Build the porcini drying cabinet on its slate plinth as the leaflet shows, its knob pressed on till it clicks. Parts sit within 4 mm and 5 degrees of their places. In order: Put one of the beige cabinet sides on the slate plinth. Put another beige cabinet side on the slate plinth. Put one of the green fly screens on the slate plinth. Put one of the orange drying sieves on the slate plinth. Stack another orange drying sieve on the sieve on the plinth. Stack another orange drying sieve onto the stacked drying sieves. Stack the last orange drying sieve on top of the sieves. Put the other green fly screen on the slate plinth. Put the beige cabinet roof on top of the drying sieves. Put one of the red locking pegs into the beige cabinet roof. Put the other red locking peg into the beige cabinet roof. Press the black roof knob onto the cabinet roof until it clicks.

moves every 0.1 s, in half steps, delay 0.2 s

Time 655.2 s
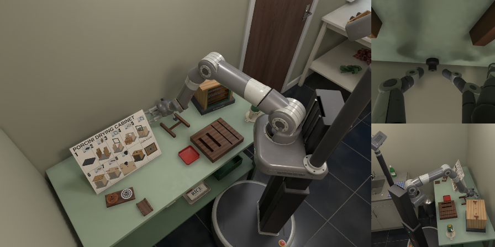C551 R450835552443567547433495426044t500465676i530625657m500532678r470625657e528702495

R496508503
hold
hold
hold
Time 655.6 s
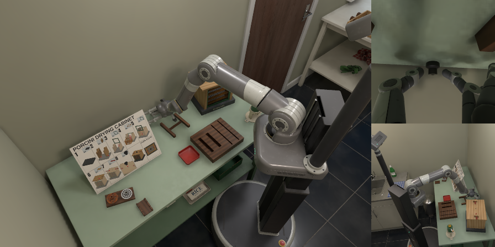C551 R449837553443567548433495426044t500465676i530625657m500532678r470625657e528704495

Rt500505500m500496500
Rt500512500m500489500
Rt500512500m500489500
Rt500511500m500489500
Rt500505498i500498502m500494498r500499501
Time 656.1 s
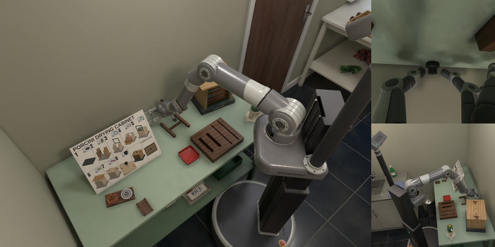C551 R449837553443567548433495426028t500473676i530625657m500525678r470625657e528704495

Rt500503500i500500501m500498500r500499500
Rt500505498i500499501m500494498
Rt500511497i500496504m500485495r500497503
Rt500516494i500492507m500476490r500495504
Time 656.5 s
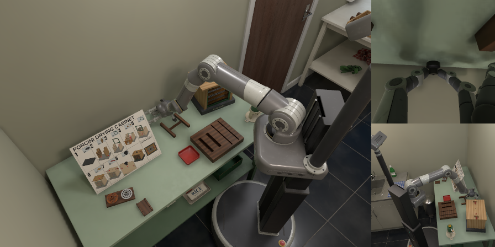C551 R449837553443567548433495426018t500478676i530624657m500520677r470621660e528704495

Rt500516494i500491507m500476490r500493505
R500496500t500516494i500491507m500476490r500492506
R501486498i500492506r500492506
R504474497i500492505m500477490r500492505
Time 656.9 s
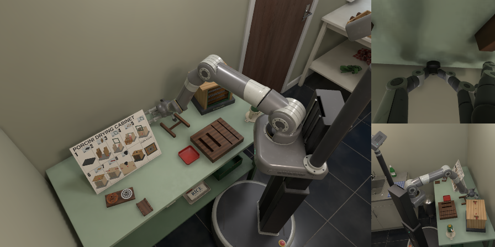C551 R449837553443567548433495426014t500480675i530616665m500518677r470615665e528704495

R511466492t500515494i500494504m500478491r500492505
R517464486t500514494m500479491
R517466486t500513495i500495503r500494503
R510474490r500495503
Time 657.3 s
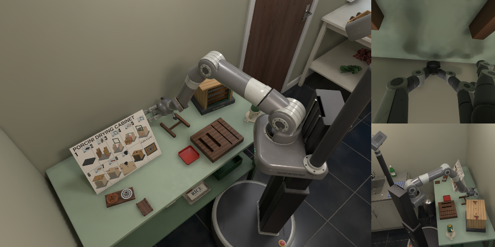C551 R450831552443567548433495426014t500480675i530607670m500518677r470606671e528698494

R505486496m500479492r500495502
Ri500497501r500496502
R500498500
Ri500497501m500480491r500496502
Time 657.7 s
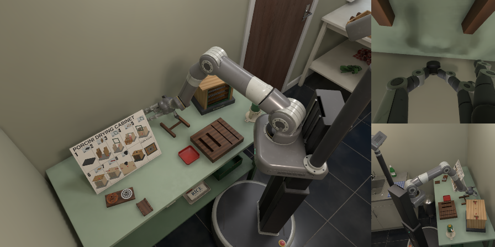C551 R453826550443567548433495426014t500480675i530603673m500518677r470600674e529692493

Rt500512495i500496502m500481492
Rt500511496i500495502m500482493
R509498491496502498500
R527492476490504497500i500496501r500499500e512472502
R542484459484508496500e521454502
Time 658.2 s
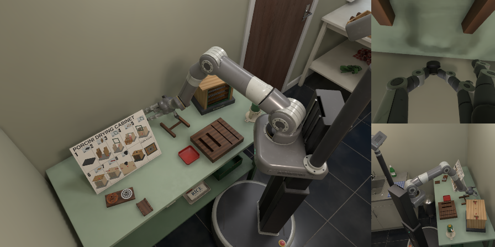C551 R453826550443567548433495426015t500480675i530597675m500518677r470596676e530691492

R556480451479510493500m500483493
R562480445476512489500
R563482443476512489500t500510496
R562482440475512491500
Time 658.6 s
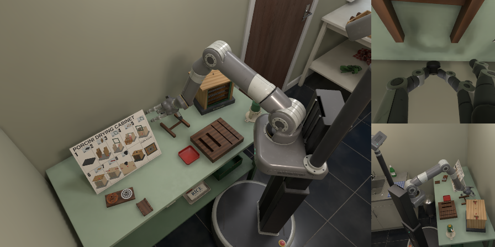C551 R461823542447574543429489431015t500480675i530594676m500518677r470595676e533682493

R560484439475512491500
R557488436476514489500
R551492430478514490500
R546494427478514490500
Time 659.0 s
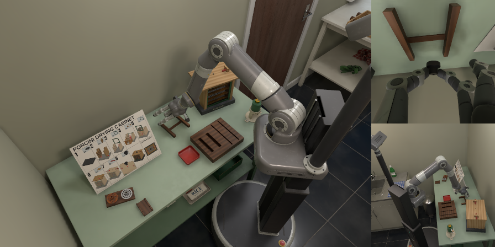C551 R477819527457585532421482441015t500480675i530594676m500518677r470595676e540668488

R543498425478514490500
R536500421480514491500
R528500415480514491500
R517500414479514493500
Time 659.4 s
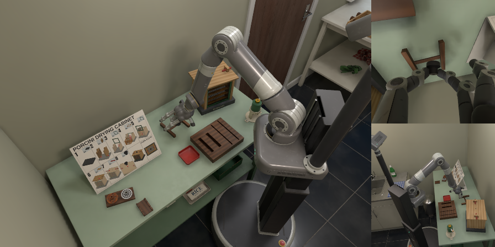C551 R487818510466592522414479453015t500480675i530594676m500518677r470595676e541661483

R508500413477514497500
R500500416478514499500
R494500415478514499500
R489500415476512498500
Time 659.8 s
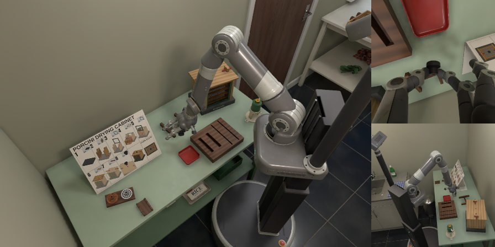C551 R491818493471595512409477465015t500480675i530594676m500518677r470595676e540659479

R488502416473512499500
R488504425470510500500
R485506435469508499500
R483508443469508499500
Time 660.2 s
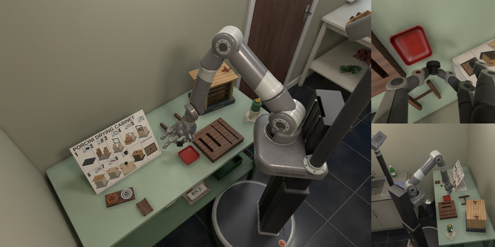C551 R489819472472596495406472481015t500480675i530594676m500518677r470595676e541660481

R481510451469506499500
R481510460469504499500e506542548
R480510466469502499500t500511496m500482493e505546546
R478512465469502499500
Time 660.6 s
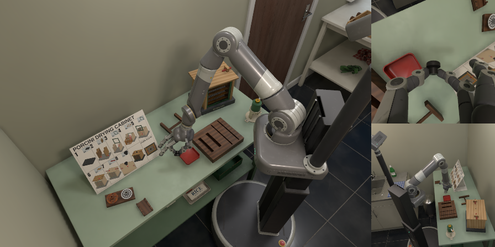C551 R485820460473594478405470492015t500480675i530594676m500518677r470595676e542665488

R480512466467504498500
R480512466469504499500
R481512467469504499500
R480512465469504499500
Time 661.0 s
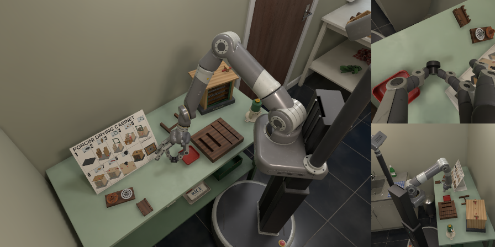C551 R480823450474585454404472502015t500480675i530594676m500518677r470595676e542678499

R480512466469504499500
R480512465469502499500
R482514465469504499500
R483522468473504499500
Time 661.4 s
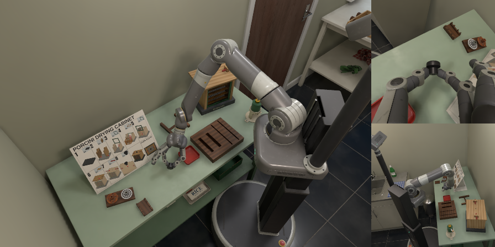C551 R476825443474574438404474510015t500480675i530594676m500518677r470595676e542689505

R488534475480502499500
R492540485487502500500
R497540494
R500530500
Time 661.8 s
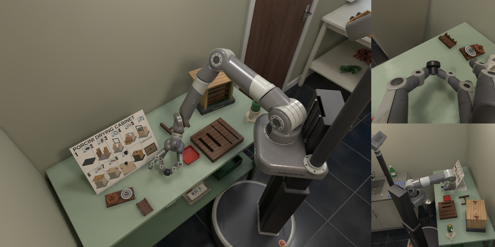C551 R473831435474560425404479517015t500480675i530594676m500518677r470595676e540708509

hold
hold
hold
hold
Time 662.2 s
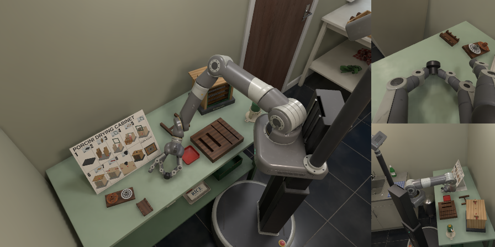C551 R472836435473559424404479518015t500480675i530594676m500518677r470595676e540712509

R500500500
R500504500
R502510501
R502512501
R500512500
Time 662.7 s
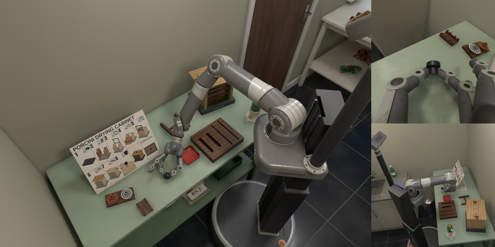C551 R472837435473559424404479518015t500480675i530594676m500518677r470595676e540713509

R500510500500498500500
R500510500
R500510500
R500500500
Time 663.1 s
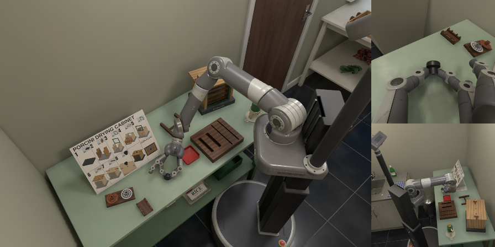C551 R473839435473559424404479517015t500480675i530594676m500518677r470595676e540715509

hold
hold
hold
hold
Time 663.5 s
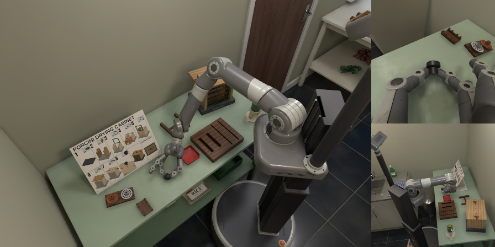C551 R472839435474559424404479517015t500480675i530594676m500518677r470595676e540715509

hold
Rt500508497m500486494
Rt500503499m500495498
Rt500499500m500501500
Rt500498500m500502500
Rt500496500m500502500
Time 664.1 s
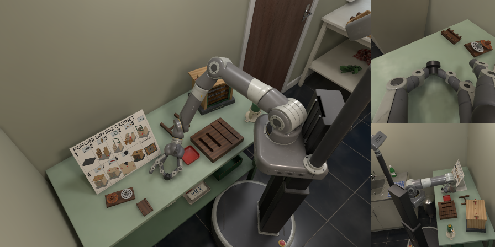C551 R473839435473559424404479517015t500480675i530594676m500519678r470595676e540715509

Rt500495500m500503500
Rt500489501i500514493m500507500r500514492
Rt500488501i500517491r500517491
Rt500487501i500521488r500517490
